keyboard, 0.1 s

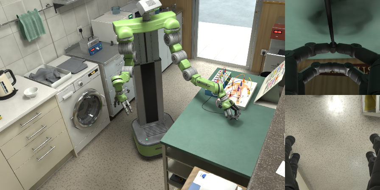R -261 1206 1553, 3 100 3, 71 0 -71, 126, tips 18 -74 147, 18 74 147, -18 74 147, -18 -74 147. L 566 1253 1405, 46 69 -56, 77 0 64, 6, tips 19 12 130, 18 -11 131, -18 -6 130, -18 6 129. Base. Camera 2111, -5 57 82, 100 9 0

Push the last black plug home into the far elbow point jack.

L> a3 r12 w8 q2 j1 x6
